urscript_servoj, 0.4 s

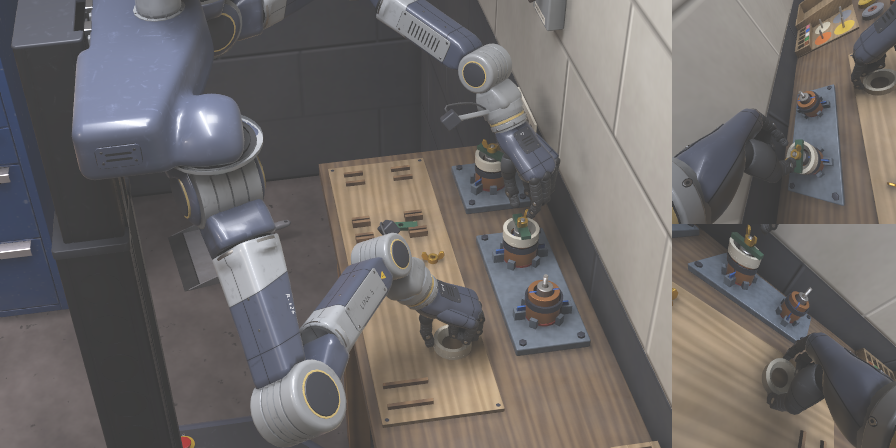R joints 70 51 -120 114 9 -64 68, 412 -155 18, 0 5 -100, 100 0 0, 36, tips 16 12 125, 15 82 125, 6 45 65, -10 42 57, -21 41 52. L joints 25 87 -106 74 102 -37 -18, 567 19 121, 1 0 -100, -50 87 -1, 10, tips 15 -29 125, 15 -65 125, 6 -44 74, -9 -40 66, -22 -39 59. Torso joints 611. Base. Camera 112 -1357 1299, 8 76 -64, 99 -14 -5
servoj([1.2207, 0.8858, -2.1029, 1.9857, 0.1579, -1.1176, 1.1924]) # right
rq_move(158) # right
set_thumb([0.016, 0.012, 0.125]) # right
set_index([0.015, 0.082, 0.125]) # right
set_middle([0.006, 0.045, 0.065]) # right
set_ring([-0.010, 0.042, 0.057]) # right
set_little([-0.021, 0.041, 0.052]) # right
servoj([0.4366, 1.5184, -1.8533, 1.2863, 1.7784, -0.6464, -0.3070]) # left
rq_move(228) # left
set_thumb([0.015, -0.029, 0.125]) # left
set_index([0.015, -0.065, 0.125]) # left
set_middle([0.006, -0.044, 0.074]) # left
set_ring([-0.009, -0.040, 0.066]) # left
set_little([-0.022, -0.039, 0.059]) # left
set_torso([0.611])
set_base([0.000, 0.000, 0.0000])

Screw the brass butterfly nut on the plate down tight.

servoj([1.2161, 0.8936, -2.0870, 2.0030, 0.1742, -1.1345, 1.1865]) # right
rq_move(198) # right
set_thumb([0.016, 0.019, 0.124]) # right
set_index([0.015, 0.074, 0.125]) # right
set_ring([-0.010, 0.043, 0.057]) # right
set_little([-0.021, 0.040, 0.052]) # right
servoj([0.3680, 1.6821, -2.0323, 1.4427, 1.3023, -0.5683, 0.7097]) # left
set_index([0.015, -0.064, 0.126]) # left
set_ring([-0.009, -0.040, 0.067]) # left
set_little([-0.021, -0.039, 0.059]) # left
set_torso([0.604])
set_base([0.000, 0.000, 0.0001])
